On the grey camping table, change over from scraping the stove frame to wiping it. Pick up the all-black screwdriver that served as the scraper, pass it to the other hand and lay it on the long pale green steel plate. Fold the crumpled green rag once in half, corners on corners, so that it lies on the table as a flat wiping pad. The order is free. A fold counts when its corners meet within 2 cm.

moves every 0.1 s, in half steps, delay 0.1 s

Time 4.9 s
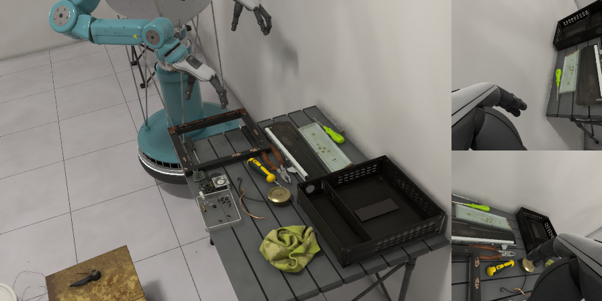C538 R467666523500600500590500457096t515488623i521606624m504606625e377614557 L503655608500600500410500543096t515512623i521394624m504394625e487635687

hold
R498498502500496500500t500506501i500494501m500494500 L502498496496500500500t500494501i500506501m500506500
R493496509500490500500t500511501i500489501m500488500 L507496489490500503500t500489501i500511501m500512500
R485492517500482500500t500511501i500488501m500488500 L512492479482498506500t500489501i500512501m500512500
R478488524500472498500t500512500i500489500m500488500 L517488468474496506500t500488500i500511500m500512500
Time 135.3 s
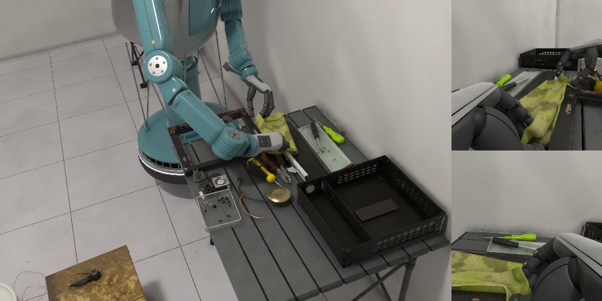C538 R513715525513578561599485499021t515529624i521565625m504565625e440646534 L503718574478576438413514547022t515472625i521435625m504435625e486666685

R500500498t500508499i500498499m500498500
R498498496t501511497i500495498m500497499
R497498490t501508498i500496499 L498498502
R499496484t500502500i500499500m500499500 L497494510
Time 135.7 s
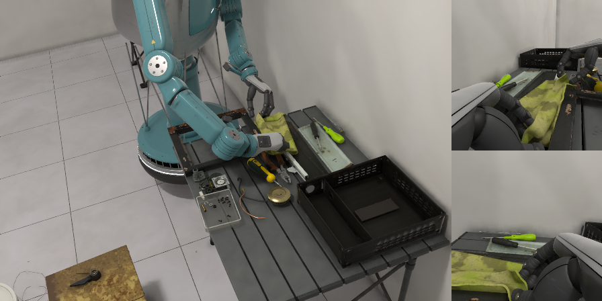C538 R512715524512578561599485499010t516537622i521561624m504563624e440646534 L503717574479576438413514547020t515471624i521436625m504436625e486666685

R504492478498500500500t499491502i500504501m500502501 L498488520498500502500
R507486469i500504501 L497480532496498502500
R507484463496506504500 L501472538494496502500
R508480471489516511500 L517462533493488507500e498500542
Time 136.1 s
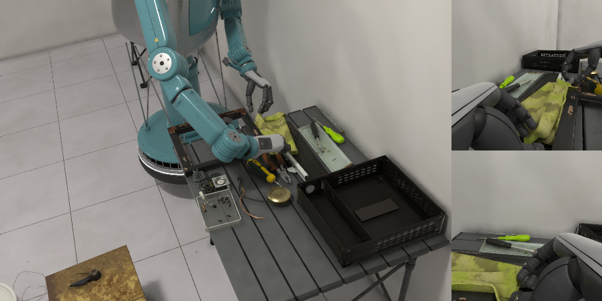C538 R513712518513579560599486498019t515531624i521564625m504564625e444643532 L503713580478574436412514546020t515471624i521436625m504436625e485666693

R507478483485520513500e426492480 L526460524491484509500e496500528
R504484496491514507500 L519474512494488504500e495500514
R502494500 L506492503
hold
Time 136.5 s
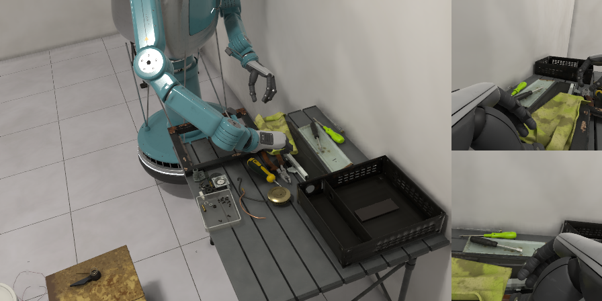C538 R514710515513584553599491489020t515530624i521564625m504564625e434642529 L507708583481571432408512538020t515471624i521436625m504436625e485666697

hold
R500500500500500500500t500498500i500501500m500501500 L502498500
R502498500496504504500t500493500i500507500m500507500 L508484501498496502500
R502492498493510507500t500493500 L516466505496490504500
R504486498489518509500 L529440510493484507500
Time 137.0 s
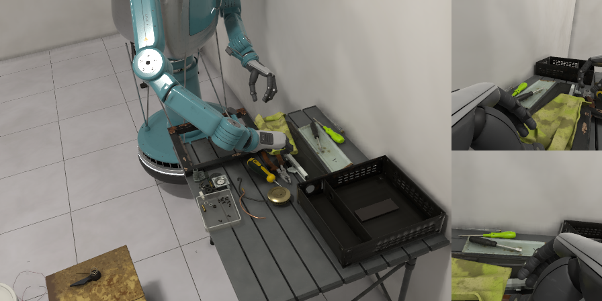C538 R515709515513584552599492488024t515527624i521566625m504566625e433642529 L508706583481570431408512537020t515471624i521436625m504436625e485666697

R506482498483526513500 L541420513491480509500
R508480501481530514500 L545410512491478509500e502500506
R508482503481530514500 L543410512491476509500e500500498
R507488507485532513500 L535428509493480507500
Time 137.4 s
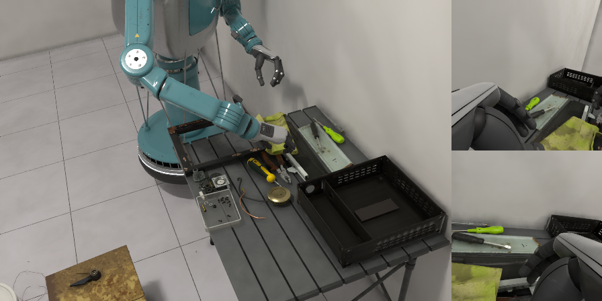C538 R516706514513591540596498472034t515523624i521571625m504571625e425636525 L515691585487565425403508524020t515471624i521436625m504436625e484666699

R507490509487534513500 L523452506494488504500
R507494509489534515500 L510476503496494502500
R507496509489534515500 L504492500
R507500509487536515500
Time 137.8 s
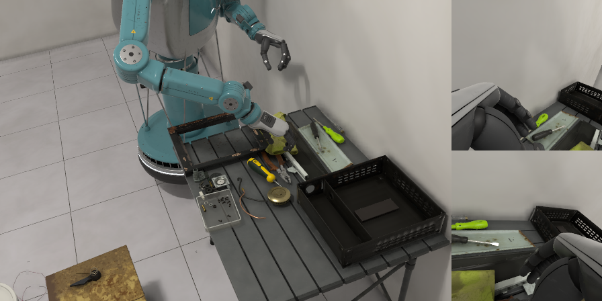C538 R517704516511595528587504451034t515523624i521571625m504571625e422633523 L521679587492561421401505514020t515471624i521436625m504436625e484666698

R505500510487536515500
R505500510487534515500
R505500512487534515500 L500500500
R507498511487534515500
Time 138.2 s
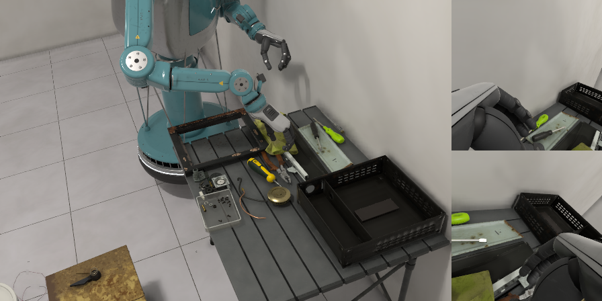C538 R518704518506598516569508428034t515523624i521571625m504571625e427642529 L521679586493561421401505513020t515471624i521436625m504436625e484666698

R507498511487534515500
R507500511487534515500
R507502513487534515500
R507500513487534517500
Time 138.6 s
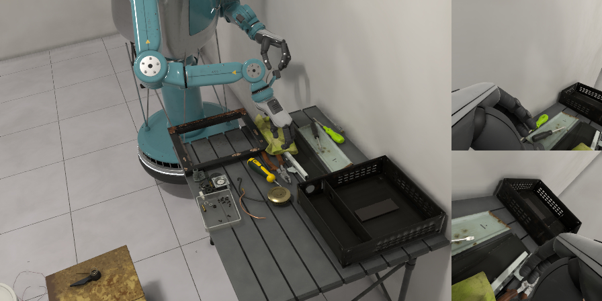C538 R519704520500600508551507414034t515523624i521571625m504571625e433646534 L521679587493561421401505513020t515471624i521436625m504436625e484666698

R507500511487534517500
R507500511487532515500
R505502510489530515500
R505500508491524511500
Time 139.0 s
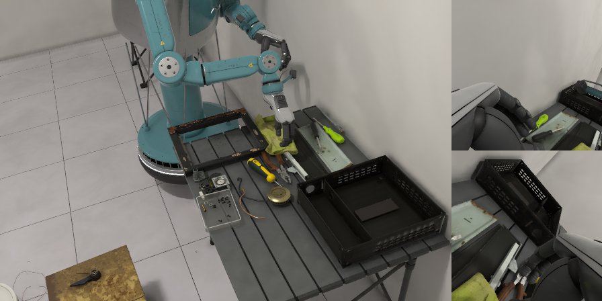C538 R520704522489599500528503404034t515523624i521571625m504571625e445650540 L521679587493561421401505513020t515471624i521436625m504436625e484666698

R504500506493518509500
R502500504
hold
hold
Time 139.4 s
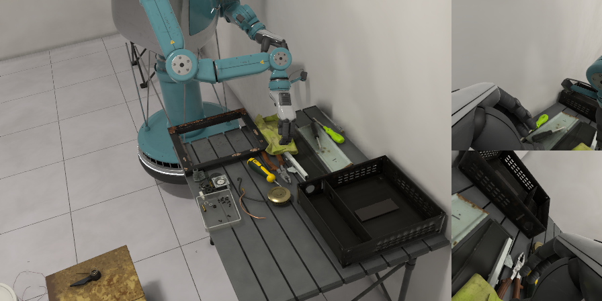C538 R520704523483598497514500401034t515523624i521571625m504571625e452651544 L521679587493561421401505513020t515471624i521436625m504436625e484666698

R498502500503500494500t500498500i500502500m500502500
R498506502505498488500
R496512502510496479500
R496514504514496471500
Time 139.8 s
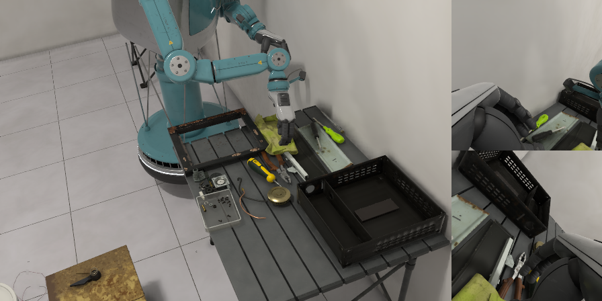C538 R520705523487599499515501401036t515521624i521573625m504573625e449652544 L521679587493561421401505513020t515471624i521436625m504436625e484666698

R496516504515498467500
R496516504515496465500
R496518504515496465500e439500491
R494518504515496467500
